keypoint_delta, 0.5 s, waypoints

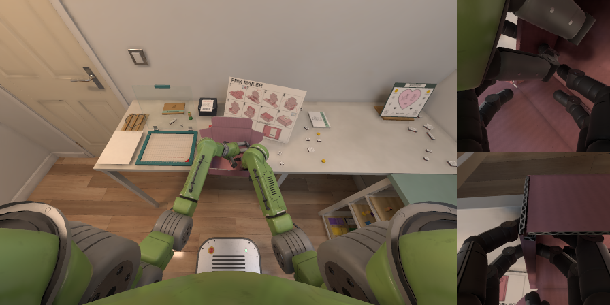R 110 703 407, 4 92 40, -100 1 7, 5, tips 19 -12 145, 18 9 141, -18 7 143, -18 -12 145. L 80 663 452, 67 66 35, -67 73 -10, 54, tips 18 35 147, 18 -35 147, -18 -35 147, -18 35 147. Base. Head 0 56. Camera 735, 0 83 56, 100 0 0

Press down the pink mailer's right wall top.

R499501501495499500505499499t500508497i500491496m500483491r499521489 L498506500503497501496503499t500500500i500500500m500500500r500500500
